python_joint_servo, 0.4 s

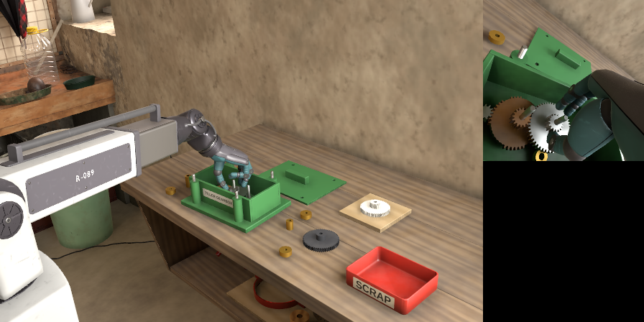R joints -9 81 124 -26 -53 46, 746 57 68, 1 0 -100, 89 -45 0, 33, tips 15 23 122, 24 71 123, 6 72 123, -8 31 78, -18 32 70. Torso joints 659. Base. Camera -258 -791 743, 70 57 -42, 60 -79 -7
arm.servo_j([-0.156, 1.419, 0.124, -0.456, -0.917, 0.809])
arm.gripper.move(0.033)
arm.move_thumb(0.015, 0.023, 0.122)
arm.move_index(0.024, 0.071, 0.123)
arm.move_middle(0.006, 0.072, 0.123)
arm.move_ring(-0.008, 0.031, 0.078)
arm.move_little(-0.018, 0.032, 0.070)
torso.move(0.659)
base.move(0.000, 0.000, 0.000)

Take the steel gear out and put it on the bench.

arm.servo_j([-0.157, 1.398, 0.125, -0.464, -0.899, 0.822])
arm.gripper.move(0.011)
arm.move_thumb(0.015, 0.034, 0.122)
arm.move_index(0.024, 0.060, 0.122)
arm.move_middle(0.006, 0.059, 0.123)
arm.move_ring(-0.009, 0.032, 0.077)
